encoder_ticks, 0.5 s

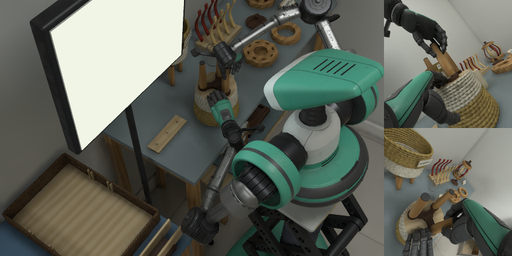R joints 129 27 -115 109 90 -99 132, 461 -119 244, -1 0 -100, 51 -86 0, 16, tips 14 32 124, 21 62 125, 4 63 125, -12 58 122, -27 61 109. L joints 29 32 -68 121 138 44 -102, 442 -79 115, 63 -41 -65, -59 28 -75, 78, tips 15 0 124, 21 -94 125, 4 -94 125, -12 -94 121, -28 -95 107. Torso joints 275. Base. Camera -351 832 1506, 45 -43 -78, -72 -69 -4
3521,2358,737,3288,3066,923,3551,16,14,32,124,21,62,125,4,63,125,-12,58,122,-27,61,109,2377,2411,1278,3422,3623,2552,886,78,15,0,124,21,-94,125,4,-94,125,-12,-94,121,-28,-95,107,275,0,0,2048

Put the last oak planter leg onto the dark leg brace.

3525,2179,601,2977,3459,815,3979,0,20,65,109,20,43,117,4,50,119,-12,58,122,-27,61,109,2377,2412,1276,3420,3632,2554,883,64,15,0,125,22,-91,125,4,-80,124,-12,-94,121,-28,-95,107,275,0,0,2048
